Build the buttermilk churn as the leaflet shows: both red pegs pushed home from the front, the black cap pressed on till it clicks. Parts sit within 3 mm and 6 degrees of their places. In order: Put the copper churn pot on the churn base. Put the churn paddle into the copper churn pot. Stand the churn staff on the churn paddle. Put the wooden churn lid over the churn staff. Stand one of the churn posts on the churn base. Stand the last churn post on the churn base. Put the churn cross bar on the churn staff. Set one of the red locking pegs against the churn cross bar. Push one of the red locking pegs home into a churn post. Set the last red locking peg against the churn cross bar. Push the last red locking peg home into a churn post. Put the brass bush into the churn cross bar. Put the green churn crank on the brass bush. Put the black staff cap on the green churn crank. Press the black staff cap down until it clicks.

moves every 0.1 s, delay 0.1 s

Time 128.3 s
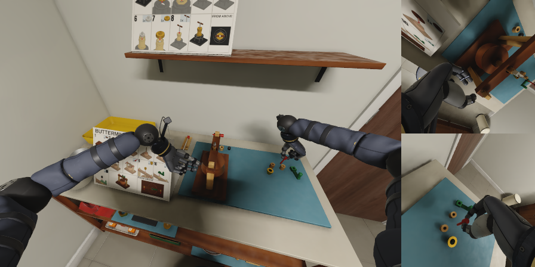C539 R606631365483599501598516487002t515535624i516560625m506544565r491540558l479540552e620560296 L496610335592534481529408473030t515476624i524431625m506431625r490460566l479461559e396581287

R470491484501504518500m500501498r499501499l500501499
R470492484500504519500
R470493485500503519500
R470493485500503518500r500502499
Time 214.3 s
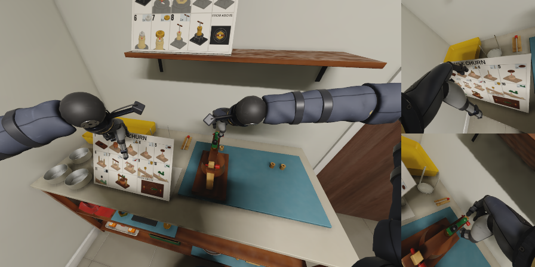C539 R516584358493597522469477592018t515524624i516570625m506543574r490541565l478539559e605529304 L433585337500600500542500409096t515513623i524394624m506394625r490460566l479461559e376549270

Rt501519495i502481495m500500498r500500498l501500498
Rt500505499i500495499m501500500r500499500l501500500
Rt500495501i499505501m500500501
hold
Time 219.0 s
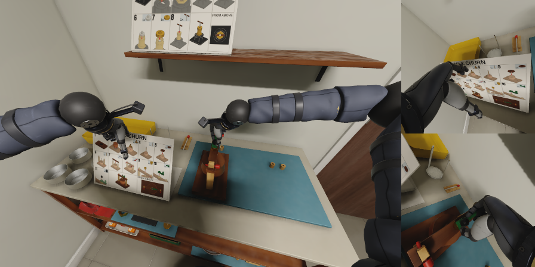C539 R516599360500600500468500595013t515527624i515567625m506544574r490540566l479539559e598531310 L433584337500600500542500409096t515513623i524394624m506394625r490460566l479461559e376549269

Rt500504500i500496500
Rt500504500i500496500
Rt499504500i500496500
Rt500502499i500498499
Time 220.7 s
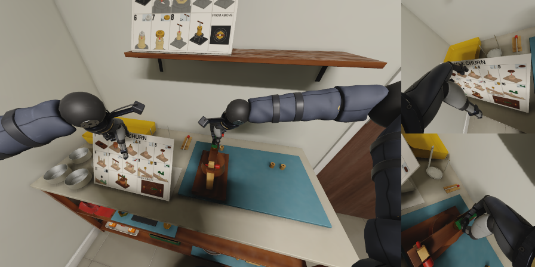C539 R516599360500600500468500595005t515533624i516561625m506544565r490541558l478541552e598531310 L433584337500600500542500409096t515513623i524394624m506394625r490460566l479461559e376549270

R500500499
R500501499501500500500m500501499r500502499
R500501499502500501500
R501502499
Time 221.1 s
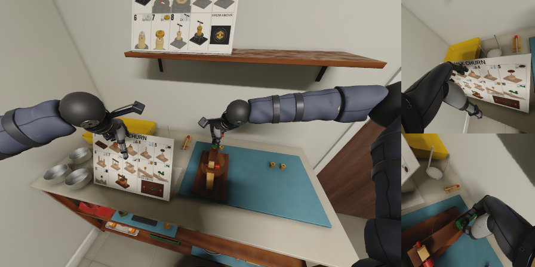C539 R516599360500600501468499595005t515533624i516561625m506545563r490542556l478542551e598531310 L433584337500600500542500409096t515513623i524394624m506394625r490460566l479461559e376549269

R501502499501500500500
R500501498501500500500
R500501498502500501500
hold
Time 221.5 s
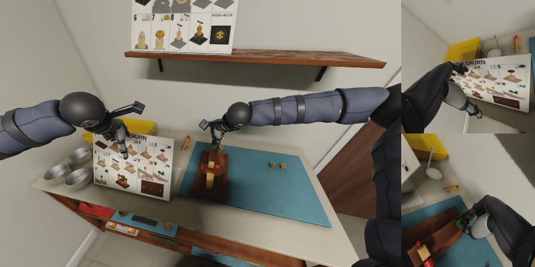C539 R516600359499600503468497595005t515533624i516561625m506545563r490543556l478542551e599532309 L433584337500600500542500409096t515513623i524394624m506394625r490460566l479461559e376549269

hold
Rt502515495i503485495
hold
Rt502516495
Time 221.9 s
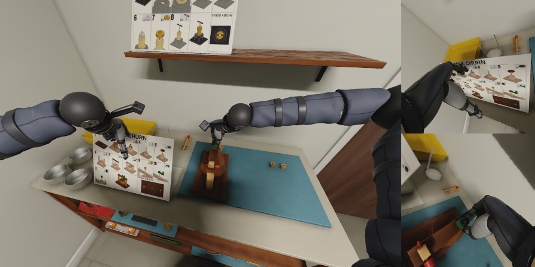C539 R516600359498600504469495595005t515533624i516561625m506545563r490543556l478542551e600532309 L433584337500600500542500409096t515513623i524394624m506394625r490460566l479461559e376549270

Rt501508498i501492498
Rt500499500i499500500
Rt500498500i499501500
Rt500497500i499502500
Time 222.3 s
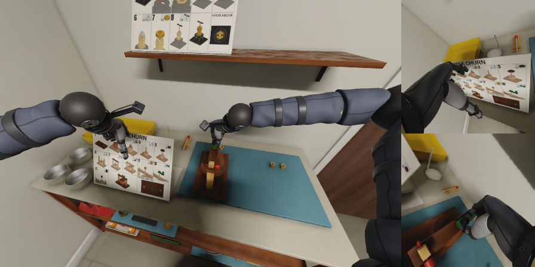C539 R516600359498600504469495595007t515532624i516562625m506545563r490543556l478542551e600532309 L433584337500600500542500409096t515513623i524394624m506394625r490460566l479461559e376549270

Rt500497500i500503500
Rt500495500i500505500m500500502r500499502l500499501
Rm500497504r500497503l501497503
Rm500499506r500498506l501498505
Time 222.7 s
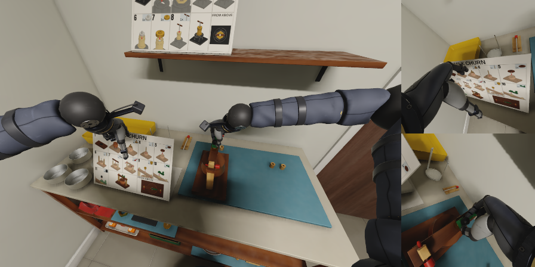C539 R516600359498600504469496595013t515527624i516567625m506545564r490542557l478541551e600532309 L433584337500600500542500409096t515513623i524394624m506394625r490460566l479461559e376549269

Rt500498500m500500506r500499504
Rm500500506l500500502
Rm500500505r500500502l500501503
Ri499500500m500499503
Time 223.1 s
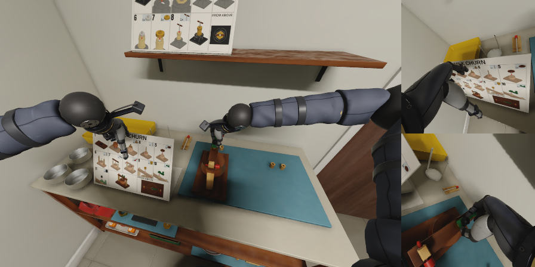C539 R516600359498600504469496595016t515525624i516568625m506544570r491540561l479539556e600532309 L433584337500600500542500409096t515513623i524394624m506394625r490460566l479461559e376549269

Rm500500502r500500502l500500503
Rr500500502
R500496500
R500489500r500500502
R501485500502500500500
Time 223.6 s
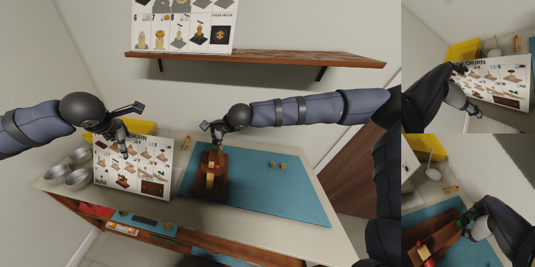C539 R516599359498600504469496595016t515525624i515569625m506543574r491540565l478539559e600532309 L433584337500600500542500409096t515513623i524394624m506394625r490460566l479461559e376549269

R501487498504500501500
R501491497507500502500
R501494497509500503500e509499494
R501496497509500503500
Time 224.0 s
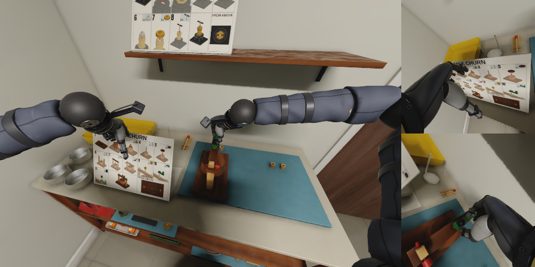C539 R516594359497599510469489594016t515525624i515569625m506543574r491540566l478539559e602531307 L433584337500600500542500409096t515513623i524394624m506394625r490460566l479461559e376549270

R501497498508500503500
hold
R500499500502500500500
hold
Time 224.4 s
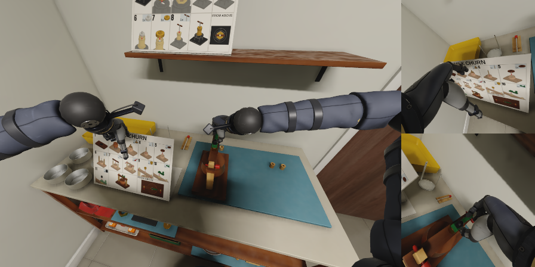C539 R517593358493598521469478593016t515525624i515569625m506543574r491540566l478539559e604532306 L433585337500600500542500409096t515513623i524394624m506394625r490460566l479461559e376549270

R500500499
hold
Rt504502501i500504500m500500502
Rt527514498i499523500m499500514r499499505l500500501
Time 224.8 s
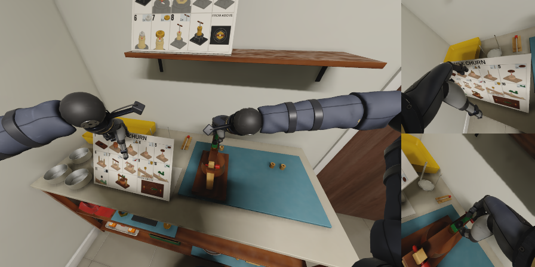C539 R517592358493597522469477592016t515525624i515569625m506543574r491540566l478539559e604532306 L433585337500600500542500409096t515513623i524394624m506394625r490460566l479461559e376549270

Rt547534486i503549491m497529546r498509535l500500516
Rt546551469i508558480m495581544r493551554l493522541
R500500500t521559457i509545477m499601513r493595531l483565536
Rt494549461i508523484m501575485r495588500l479576511
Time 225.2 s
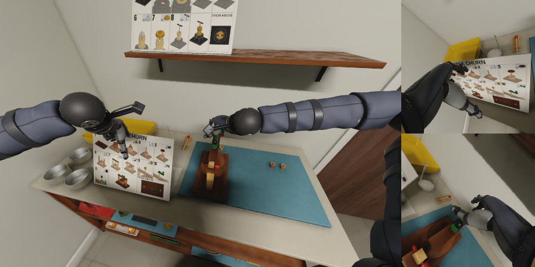C539 R517592358493597522469477592030t568565604i520624613m502596627r486568617l477548592e604532306 L433585337500600500542500409096t515513623i524394624m506394625r490460566l479461559e376549269

Rt485528479i505509492l486555488
Rt491509494i502500501m501507495l496518490
Rt498494506i495481515m500479513r500494504l499504497
Rt495479512i491448526m499431515r502451516l502485509
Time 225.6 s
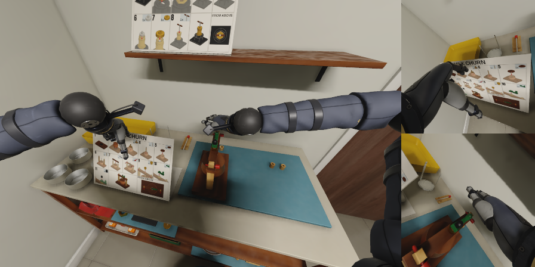C539 R517592358493597522469477592026t558602575i526639602m504648608r483638605l458616592e604532306 L433585337500600500542500409096t515513623i524394624m506394625r490460566l479461559e376549270

Rt485466512i493423520m501404481r505412493l512443508
Rt472457502i497434507m502425454r506419460l518426479
Rt472462494i500463498m503467455r505456447l514445459
Rt481475496i501484497m501494479l509481462
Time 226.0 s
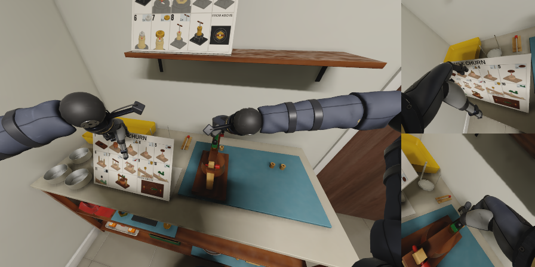C539 R517593358493597522469477592000t537563586i517559627m505546587r489544587l472545587e604532306 L433585337500600500542500409096t515513623i524394624m506394625r490460566l479461559e376549269

Rt491490496i500493498m500499493
Rt496497498i500496499l501500495
R500501500
R500504501t499499499
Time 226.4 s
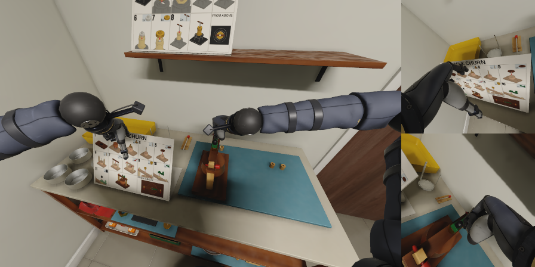C539 R517593358493597522469477592000t523545582i517549625m506543575r490540567l477538560e604532306 L433585337500600500542500409096t515513623i524394624m506394625r490460566l479461559e376549270

R500506501t499499498
R499506501i500499500
R499506500t498500499
R500507500
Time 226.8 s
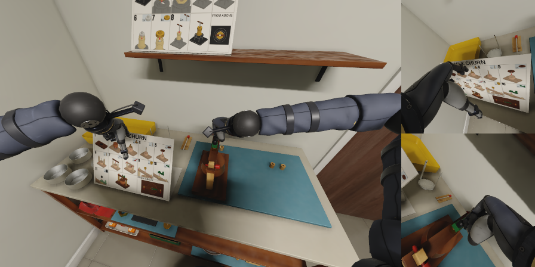C539 R516595359493597522469477592000t522544580i517548625m506543574r490540567l478538560e604533306 L433585337500600500542500409096t515513623i524394624m506394625r490460566l479461559e376549269

R500508499t499500500
R501510499
R501513499
R502516499
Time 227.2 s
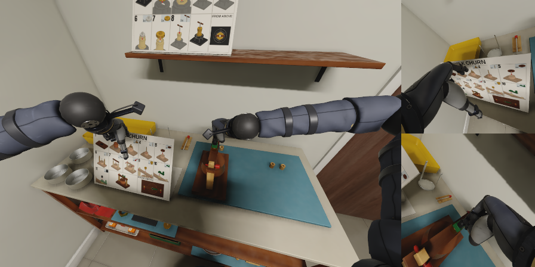C539 R516596359493597523469476592000t521544580i517548625m506543574r490540567l478538560e604535308 L433585337500600500542500409096t515513623i524394624m506394625r490460566l479461559e376549270

R502517499
R503517500497500499500
Ri500498499
hold
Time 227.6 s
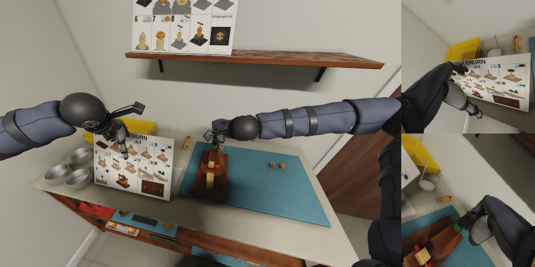C539 R516596359492597524469475592000t521544580i517550625m506543574r490540567l478538560e605535308 L433585337500600500542500409096t515513623i524394624m506394625r490460566l479461559e376549271

hold
R502512500i501497499
R502506500i501496499
R502501501i501495499e499494499
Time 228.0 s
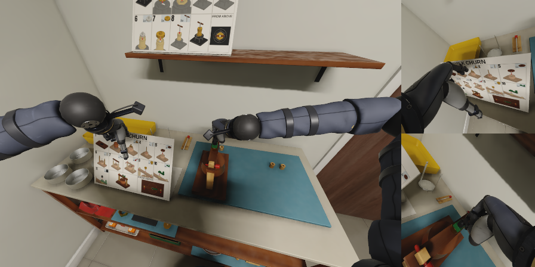C539 R516596359492597523469476592000t521544580i517549625m506543574r490540567l478538560e605535307 L433585337500600500542500409096t515513623i524394624m506394625r490460566l479461559e376549270

R502496501e499492498
R500491500i500499499
R499488499i499501500
R500492499i499503501
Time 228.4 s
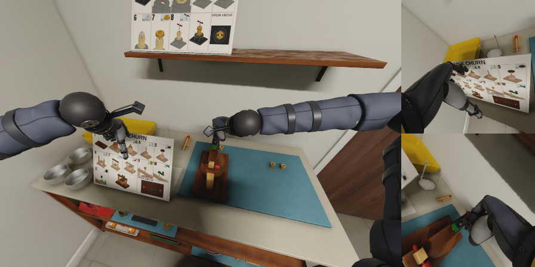C539 R516593358493597521469478592000t521544580i518545623m506543574r490540567l478538560e604533306 L433585337500600500542500409096t515513623i524394624m506394625r490460566l479461559e376549269

Ri500500501
hold
Ri500501500
R500499500
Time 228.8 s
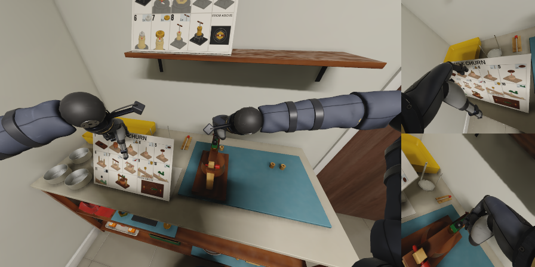C539 R517592358493597521469478592000t521544580i518545624m506543574r490540567l478538560e605532305 L433585337500600500542500409096t515513623i524394624m506394625r490460566l479461559e376549269

R500492499i500502501
R500484500
R500482500
R500485500
